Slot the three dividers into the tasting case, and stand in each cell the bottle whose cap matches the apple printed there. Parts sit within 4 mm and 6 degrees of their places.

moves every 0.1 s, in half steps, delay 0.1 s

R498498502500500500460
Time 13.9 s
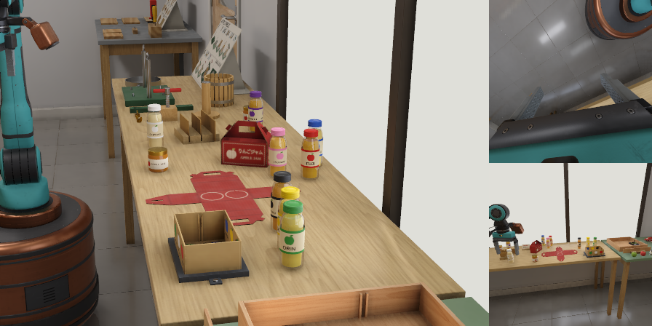C518 R337601735500600500511500599110

R512500511500502500460
R532504524500508500460
R560510544500514500460
R583516560500520500461
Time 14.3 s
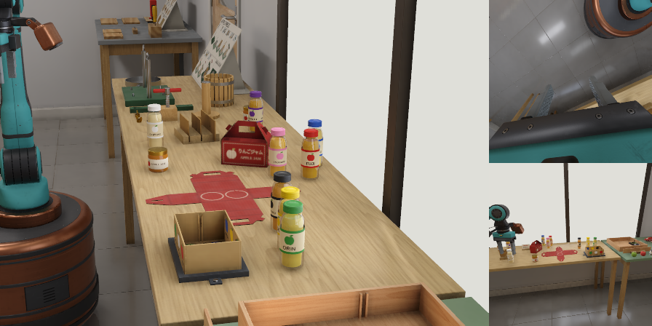C518 R340601737500600500514500599058

R598522572500524500500
R606522576498526498500
R608522576498526498500
R610522576500526498500
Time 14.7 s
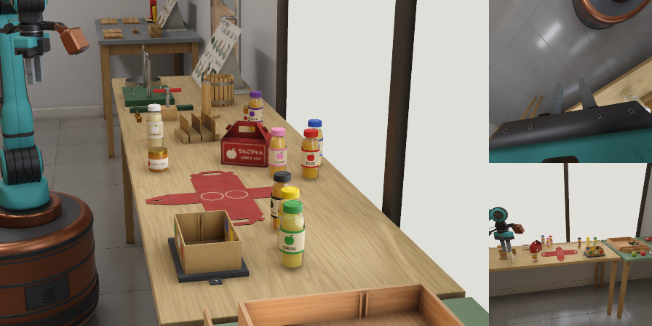C518 R358606749499600500528501596030

R610522576500526498500
R608522576500528498500
R607522578500528498500
R607522578500528498500
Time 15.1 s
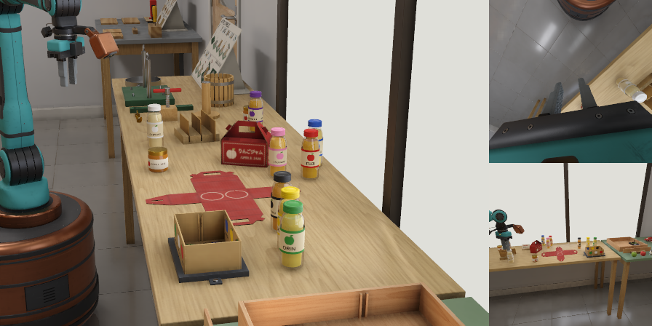C518 R377610762499600500544501590030

R610522576500526498500
R610522576500526498500
R610522576500526498500
R610524576500526498500
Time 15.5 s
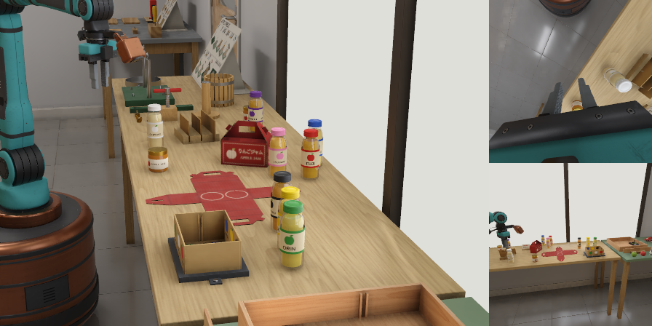C518 R397615776499600500558501581030

R610522576500526498500
R610522576500528498500
R608522576500528500500
R610524576500528500500
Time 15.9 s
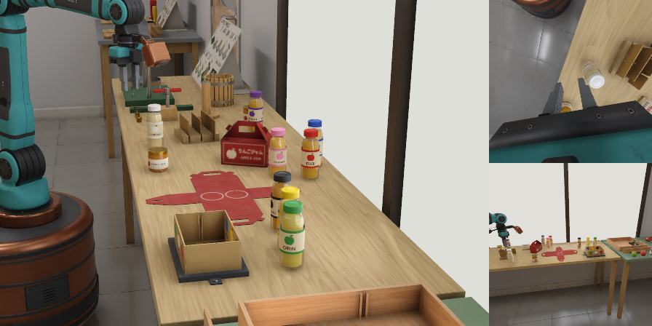C518 R419620791499600500573501569030

R610522576500526498500
R610522576500526498500
R608522576500526498500
R608524576500526498500
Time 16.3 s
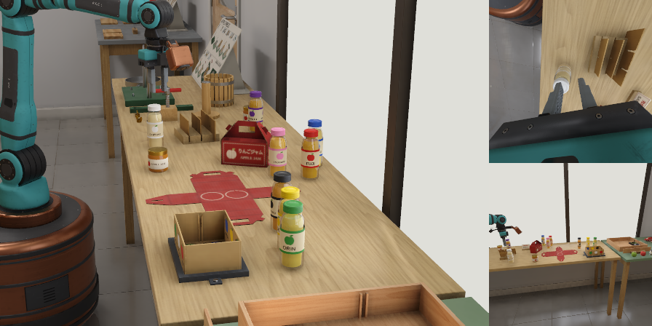C518 R439624804499600499583501556030

R608524576500526498500
R608522576500526498500
R601530570502526500500
R589542561502524500500
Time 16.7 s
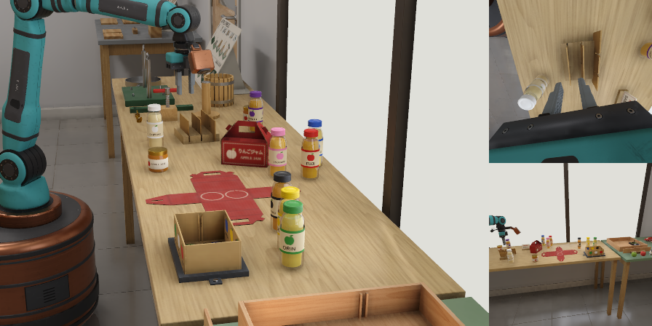C518 R457628816500600499590501543030

R563550545500520498500
R537548527500512498500
R513534513500506498500
hold
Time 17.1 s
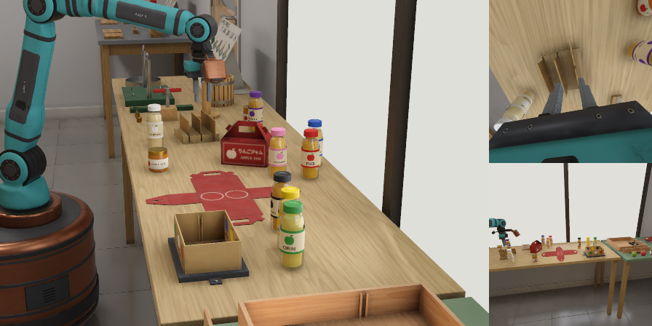C518 R468637823500600500594500533030

hold
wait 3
R498496502
R496494501
hold
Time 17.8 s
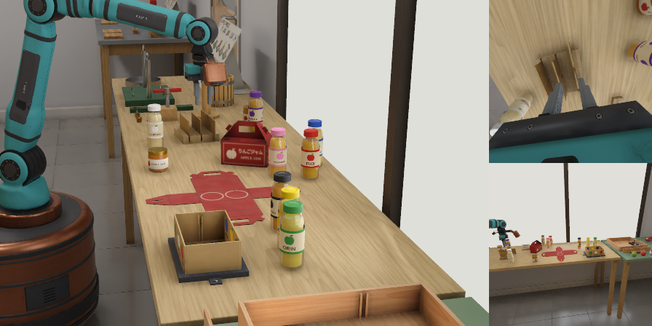C518 R468638824500600500595500533030

R498496502
hold
hold
R500498500
R512506494
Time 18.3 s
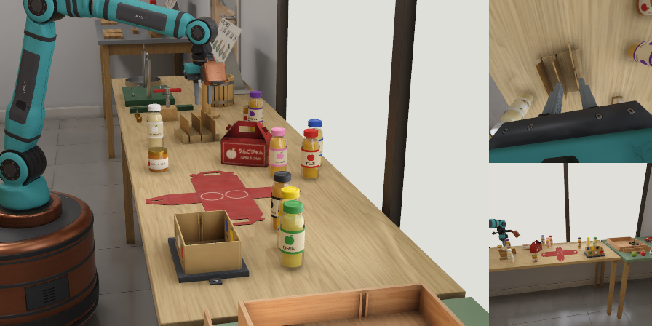C518 R468638824500600500595500533030

R521518490
R521542490
R512560494
R502560498
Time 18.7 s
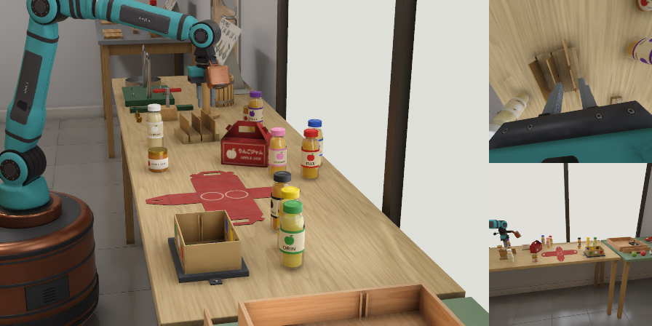C518 R471643822500600500595500533030

R500546500
R498522502
R498508502
hold
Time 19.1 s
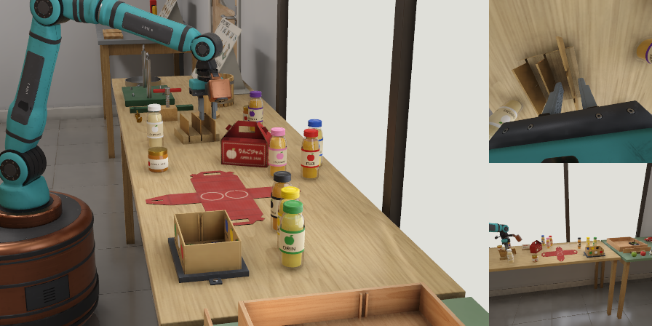C518 R471651822500600500595500533030

R498498502500500500470
hold
hold
hold
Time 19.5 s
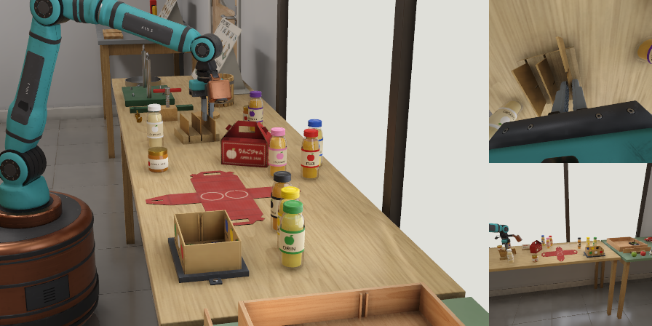C518 R471651822500600500595500533002

hold
hold
R498474502
R498446502
R498408500
